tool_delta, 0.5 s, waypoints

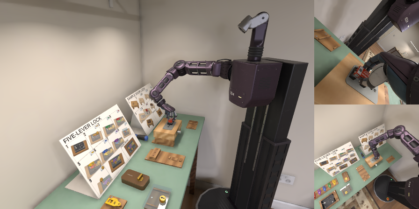R 86 526 1064, 10 99 -10, 92 -13 -37, 21, tips 13 21 105, 20 54 106, 6 55 106, -9 36 47, -18 35 43. Base. Camera 652, -1 37 93, 100 2 0

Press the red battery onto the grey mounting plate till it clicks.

R500498506500500500486t502517495i499490497m499492497r500499501l500500500 B500500500
